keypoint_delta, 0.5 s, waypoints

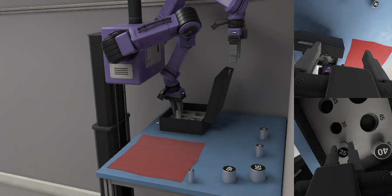R 129 528 1547, 18 95 24, 80 0 -60, 24. L 355 244 1363, 0 100 0, -37 0 -93, 94. Base. Camera 608, -1 28 96, 100 5 0

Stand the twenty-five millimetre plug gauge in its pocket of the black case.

R501505499519500486482500513 L500501500 B500500500
